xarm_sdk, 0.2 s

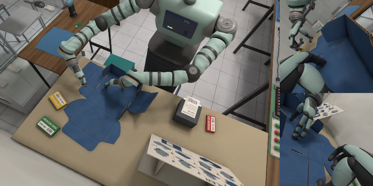R 601 -325 41, 16 25 -95, 52 80 30, 31, tips 12 9 91, 13 69 92, 5 37 62. L 523 -170 13, -3 -4 -100, -31 95 -3, 81, tips 13 8 103, 18 -89 104, 3 -89 105. Base. Camera 929 127 905, -45 -15 -88, -47 88 9
right.set_servo_cartesian([600.5, -325.5, 41.3, 162.5, -0.2, 147.3])
right.set_gripper_position(329)
right.move_thumb(12.2, 9.3, 91.1)
right.move_index(12.8, 69.4, 91.6)
right.move_middle(4.8, 36.8, 62.0)
left.set_servo_cartesian([522.5, -169.7, 13.5, -178.1, -2.6, -162.0])
left.set_gripper_position(850)
left.move_thumb(13.5, 7.8, 102.5)
left.move_index(17.8, -89.3, 104.2)
left.move_middle(3.4, -89.4, 105.3)
base.move(0.0, 0.0, 0.0)

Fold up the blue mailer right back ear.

right.set_servo_cartesian([624.3, -333.4, 13.8, 162.7, 0.3, 147.0])
right.set_gripper_position(330)
right.move_thumb(12.6, 9.0, 91.0)
right.move_index(12.6, 68.7, 91.5)
right.move_middle(4.8, 36.7, 62.0)
left.set_servo_cartesian([522.0, -168.6, 1.7, -180.1, -3.3, -162.1])
left.move_thumb(14.1, 6.0, 102.8)
left.move_index(17.9, -89.3, 104.2)
left.move_middle(3.1, -87.8, 107.6)
base.move(0.1, 0.0, 0.0)
